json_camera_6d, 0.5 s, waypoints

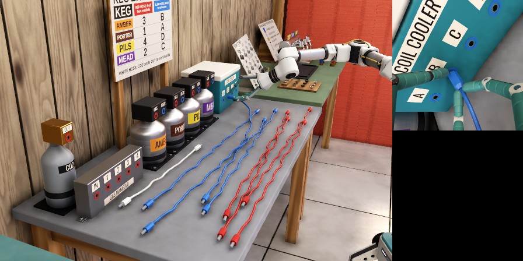R 184 -168 1957, -80 37 48, 49 86 15, 27, tips 0 -22 199, -2 16 193, -17 12 197. Base. Camera 643, 0 -93 -37
{"arm": {"position": [0.184, -0.168, 1.957], "rotation": [0.361, -0.351, 0.864, 0.487, 0.861, 0.146], "gripper": 0.027, "thumb": [0.000, -0.022, 0.199], "index": [-0.002, 0.016, 0.193], "middle": [-0.017, 0.012, 0.197]}, "base": [0.000, 0.000, 0.000]}

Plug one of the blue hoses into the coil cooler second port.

{"arm": {"position": [0.192, -0.161, 1.955], "rotation": [0.370, -0.350, 0.861, 0.467, 0.871, 0.153], "gripper": 0.025, "thumb": [0.000, -0.022, 0.199], "index": [-0.026, 0.002, 0.183], "middle": [0.010, -0.004, 0.188]}, "base": [0.000, -0.001, 0.001]}
